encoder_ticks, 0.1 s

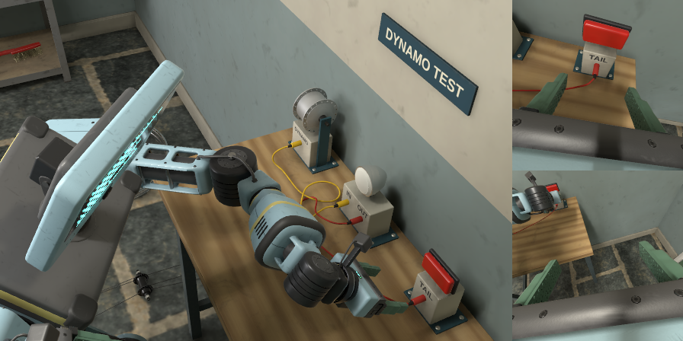R joints 62 98 43 130 -66 85 28, 352 -327 368, 79 24 -56, 37 -92 12, 110. L joints 133 -3 -88 61 -140 96 89, 728 28 142, 71 41 -58, 50 -86 0, 81. Torso joints 246. Base. Camera 551 -675 1067, -7 73 -67, 99 10 0
2754,3169,2536,3533,1298,3014,2371,110,3559,2015,1042,2742,454,3138,3064,81,246,0,0,2048

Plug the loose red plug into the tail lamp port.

2753,3168,2535,3534,1296,3013,2372,110,3595,2012,1020,2768,500,3158,3087,110,247,0,0,2048
